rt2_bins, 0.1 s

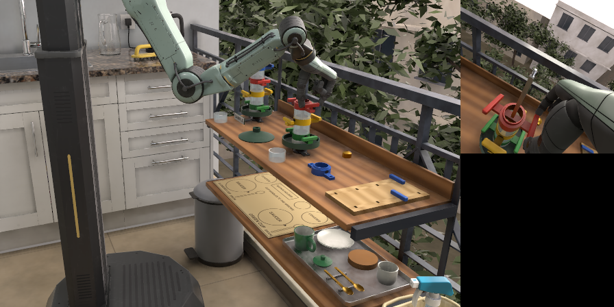R 626 -130 188, -4 17 -98, 97 22 0, 32, tips 20 20 149, 20 89 150, 8 54 76, -14 52 67. Base. Camera 78 -1511 570, 19 91 -36, 98 -20 1

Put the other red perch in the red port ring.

0 129 128 128 128 128 128 217 128 128 128 128 128 128 128 128 128 128 128 128 128 128 128
